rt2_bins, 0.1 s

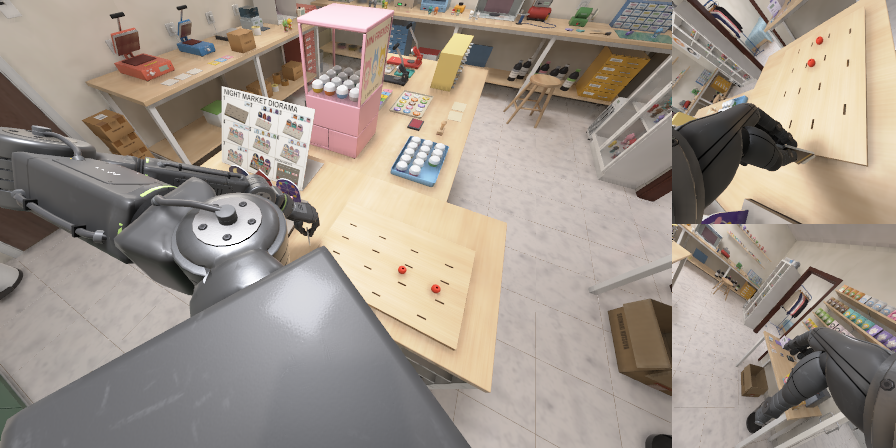R 479 -350 1312, 38 0 -92, 92 0 38, 81, tips 13 -10 103, 18 89 104, 3 90 105, -11 90 102, -24 88 86. L 225 414 934, 1 1 -100, -95 30 -1, 0, tips 13 -30 105, 21 -42 105, 5 -44 105, -9 -35 50, -18 -34 45. Base. Head 57 54. Camera 91 62 1473, 32 50 -80, 84 -55 0

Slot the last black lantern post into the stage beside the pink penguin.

0 128 128 128 128 128 128 0 128 128 128 128 128 128 128 128 128 128 128 128 128 128 128 121 138 128 128 128 153 255 128 128 128 128 128 128 128 128 128 128 128 128 128 128 128 128 128 128 128 128
